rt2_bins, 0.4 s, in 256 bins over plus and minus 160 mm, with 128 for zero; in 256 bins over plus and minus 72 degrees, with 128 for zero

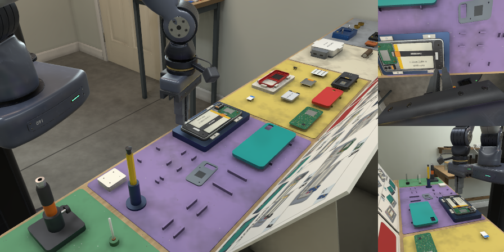R 446 132 46, -1 0 -100, -7 -100 0, 8. Base. Camera 713 -456 449, -33 77 -55, 92 38 -1

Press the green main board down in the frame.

0 135 129 141 127 124 126 255 128 128 128
